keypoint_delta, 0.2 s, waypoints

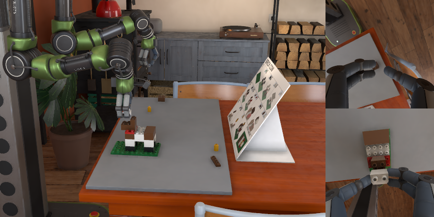R -123 475 1304, 0 100 -1, -11 -1 -99, 26, tips 0 -22 129, 12 22 130, -12 21 130. L -63 448 1911, 0 100 0, 57 0 82, 16, tips 0 17 129, 12 -16 131, -12 -16 131. Base. Camera 610, 0 33 95, 100 0 0

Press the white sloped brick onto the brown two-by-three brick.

R501513501498499483502499513t500509496i500492497m500492496 L500500500503500504497500497t500500500i500500500m500501500 B500500500
